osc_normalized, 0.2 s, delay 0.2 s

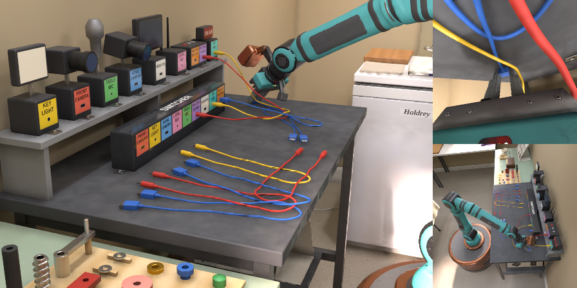R 679 -342 18, 57 -40 -72, 57 82 0, 20. Camera 211 1380 463, 31 -89 -32, -94 -33 1

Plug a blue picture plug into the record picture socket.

[-0.032, -0.021, 0.231, 0.000, 0.001, 0.052, 1.00]
